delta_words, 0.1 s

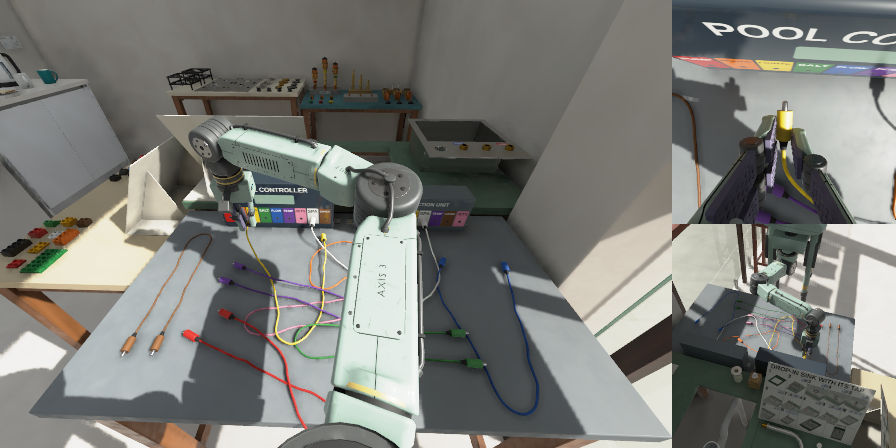R -239 431 542, 0 98 18, 100 -1 1, 13. Base. Camera 516, 0 63 78, 100 0 0

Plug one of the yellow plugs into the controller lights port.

R left 11 down 25 away 19 cw 1 close 13 B500500500
